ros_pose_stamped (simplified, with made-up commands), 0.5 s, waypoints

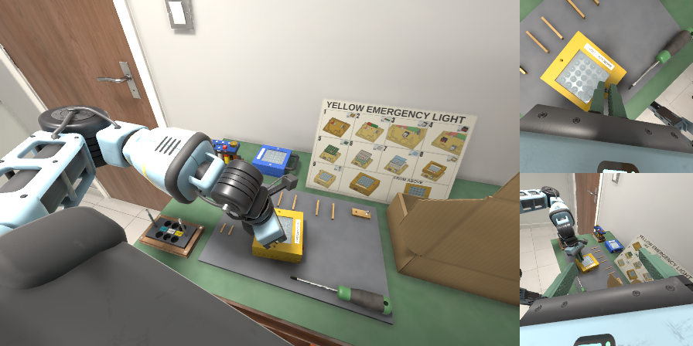R 375 -185 1350, 41 84 -35, 88 -25 41, 110. L 391 119 987, 31 -30 -90, -72 -69 -1, 9. Base. Camera 130 39 1416, 67 35 -66, 46 -89 0
right_pose: {position: {x: 0.3753, y: -0.1854, z: 1.3495}, orientation: {x: -0.580, y: -0.582, z: -0.538, w: 0.187}}
right_gripper: {position: 0.1100}
left_pose: {position: {x: 0.3911, y: 0.1194, z: 0.9868}, orientation: {x: 0.897, y: -0.384, z: 0.205, w: 0.081}}
left_gripper: {position: 0.0085}
base: {forward: 0.0000, left: 0.0000, turn_left: 0.000}

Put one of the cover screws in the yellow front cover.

right_pose: {position: {x: 0.3756, y: -0.1857, z: 1.3494}, orientation: {x: -0.581, y: -0.582, z: -0.538, w: 0.187}}
left_pose: {position: {x: 0.3832, y: 0.1249, z: 0.9790}, orientation: {x: 0.901, y: -0.377, z: 0.202, w: 0.078}}
left_gripper: {position: 0.0079}
